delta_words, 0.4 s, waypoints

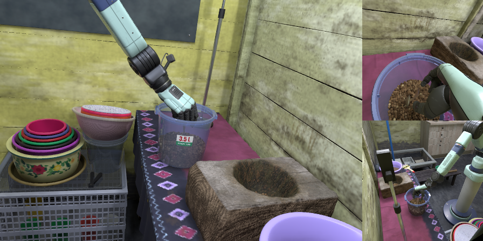R 55 360 893, 19 93 32, 87 -1 -49, 22, tips 15 21 125, 15 73 126, 6 44 74, -10 40 66, -21 39 60. Camera 493, 4 37 93, 99 -12 0

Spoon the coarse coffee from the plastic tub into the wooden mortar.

R right 11 up 8 away 15 tipnear 8 ccw 29 tipright 1 open 8t500495500i500505500m500500499r500500500l500500500
